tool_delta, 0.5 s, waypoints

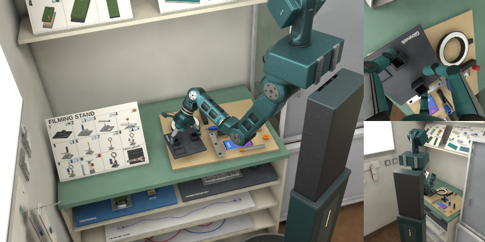R -86 1256 1442, -13 94 33, 66 -17 73, 88, tips 0 -73 152, 4 3 140, -68 39 153. Base. Camera 1375, -4 64 77, 100 7 0

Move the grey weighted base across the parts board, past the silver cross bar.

R491496518501498503486t500540499i501500500m550472498 B500500500
